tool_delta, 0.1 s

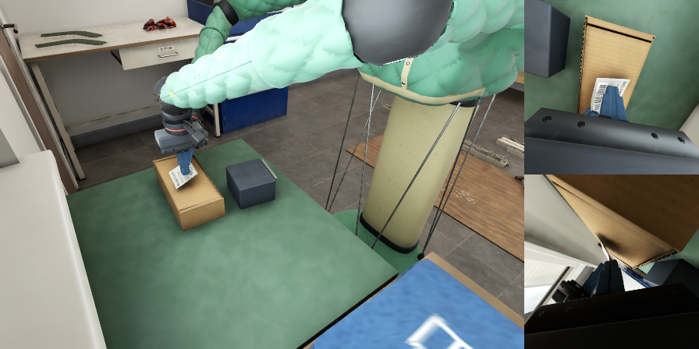R -211 522 748, 4 38 -92, 59 74 33, 0. L -201 505 674, -2 100 -2, -87 -3 -50, 0. Base. Camera 1374, 1 61 79, 100 -1 0

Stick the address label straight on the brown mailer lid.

R505511503500500499499 L500500498499500500500
